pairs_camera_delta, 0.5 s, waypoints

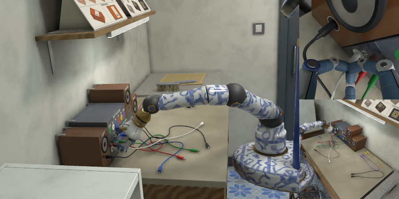R -129 209 1465, -55 75 37, -10 -50 86, 0, tips 0 -9 132, 5 3 130, -7 7 134. Base. Camera 687, -8 -95 -30

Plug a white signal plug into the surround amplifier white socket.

position x=+0 y=+0 z=+0 grip=+28 thumb thumb_x=+0 thumb_y=-11 thumb_z=+0 index index_x=+12 index_y=+7 index_z=+3 middle middle_x=-15 middle_y=+5 middle_z=-2 | base forward=+0 left=+0 turn_left=+0.0
